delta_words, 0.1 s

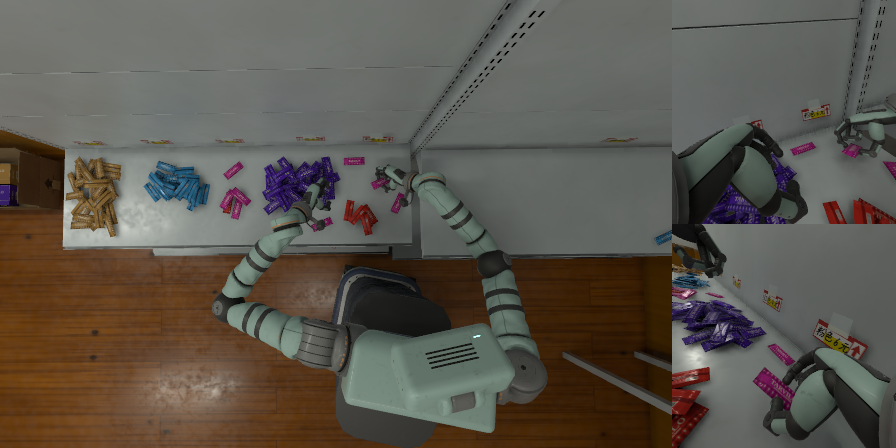R 131 1137 187, -43 87 -24, -48 0 88, 12, tips 15 22 91, 15 55 92, 5 38 53. L -32 1047 135, 61 79 4, 7 0 -100, 22, tips 13 -15 91, 14 -63 92, 5 -37 62. Base. Camera 1174, -1 100 4, 100 1 0

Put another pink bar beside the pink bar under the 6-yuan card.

R left 4 down 2 away 21 tipnear 1 cw 8 tipleft 2 close 12t500504498i501495498m500500500 L right 0 open 1t500500500i500500500m500500500 B500500500
